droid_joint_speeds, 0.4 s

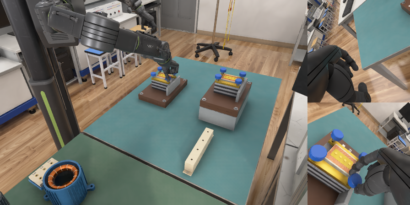R joints 96 56 -122 108 82 -26 4, 498 -182 110, -1 1 -100, 65 76 0, 1, tips 2 30 104, 25 50 106, 6 37 59, -8 34 54, -18 32 49. L joints 102 82 -115 125 65 -44 30, 453 289 181, 0 0 -100, -93 38 0, 16, tips 14 -20 90, 14 -59 92, 5 -36 62, -8 -34 55, -18 -33 50. Torso joints 739. Base. Camera 354 -1074 617, 7 81 -58, 99 -11 -3

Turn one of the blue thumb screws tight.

[0.00, 0.00, 0.00, 0.00, 0.00, 0.00, 0.00, 1.00, 0.006, 0.007, -0.009, -0.002, -0.001, -0.004, 0.000, 0.000, 0.000, 0.000, 0.000, 0.000, 0.000, 0.000, 0.000, 0.00, 0.00, 0.00, 0.00, 0.00, 0.00, 0.00, 0.81, 0.000, 0.000, 0.000, 0.000, 0.000, 0.000, 0.000, 0.000, 0.000, 0.000, 0.000, 0.000, 0.000, 0.000, 0.000, 0.000, 0.000, 0.000, 0.000]
